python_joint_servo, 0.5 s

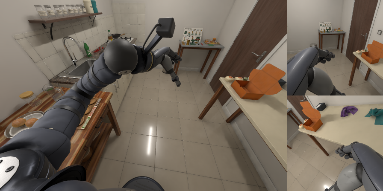R joints -46 39 71 130 70 -64 76, 351 -513 313, 67 47 -57, 46 -87 -18, 96, tips 15 -12 123, 21 106 124, 4 106 125, -13 107 122, -28 104 102. L joints 74 28 -44 132 45 -89 96, 465 -12 501, 26 -70 -66, -95 -8 -29, 96, tips 15 12 123, 21 -106 124, 4 -106 125, -13 -107 122, -28 -104 102. Torso joints 822. Base. Head 16 44. Camera 126 21 677, 69 20 -69, 28 -96 0
right.servo_j([-0.807, 0.687, 1.241, 2.268, 1.227, -1.110, 1.326])
right.gripper.move(0.096)
right.move_thumb(0.015, -0.012, 0.123)
right.move_index(0.021, 0.106, 0.124)
right.move_middle(0.004, 0.106, 0.125)
right.move_ring(-0.013, 0.107, 0.122)
right.move_little(-0.028, 0.104, 0.102)
left.servo_j([1.295, 0.485, -0.760, 2.307, 0.783, -1.554, 1.678])
left.gripper.move(0.096)
left.move_thumb(0.015, 0.012, 0.123)
left.move_index(0.021, -0.106, 0.124)
left.move_middle(0.004, -0.106, 0.125)
left.move_ring(-0.013, -0.107, 0.122)
left.move_little(-0.028, -0.104, 0.102)
torso.move(0.822)
base.move(0.000, 0.000, 0.000)
head.move(0.279, 0.767)

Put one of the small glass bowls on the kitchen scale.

right.servo_j([-0.806, 0.691, 1.238, 2.272, 1.222, -1.112, 1.334])
left.servo_j([1.291, 0.489, -0.757, 2.306, 0.786, -1.549, 1.675])
base.move(0.113, 0.015, 0.269)
